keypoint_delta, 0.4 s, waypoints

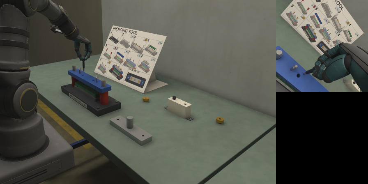R -235 310 1084, 0 100 0, 75 0 66, 7, tips 13 27 104, 20 47 105, 6 45 105. Base. Camera 500, 1 40 92, 100 -2 0

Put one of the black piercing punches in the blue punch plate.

R496508500505501506495501497t500506499i499496499m499497499 B500500500
